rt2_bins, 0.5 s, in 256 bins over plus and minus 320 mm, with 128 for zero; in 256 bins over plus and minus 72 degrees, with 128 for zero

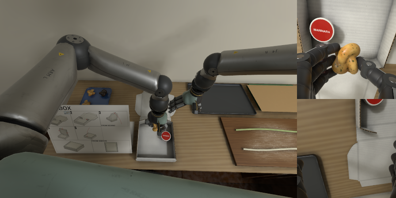R 504 -131 160, -1 10 -99, -12 99 10, 126, tips 0 -82 141, 23 81 143, 0 81 143, -23 81 143. L 407 11 112, 1 0 -100, -13 99 0, 27, tips 0 22 144, 23 -19 146, 0 -22 146, -23 -20 146. Base. Head 9 54. Camera 128 11 746, 57 9 -82, 15 -99 0

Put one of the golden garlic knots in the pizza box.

0 128 128 128 128 128 128 0 128 128 128 128 128 128 128 128 128 128 128 128 98 109 108 128 128 128 207 128 128 128 128 128 128 128 128 128 128 128 128 128 128 128 128 128
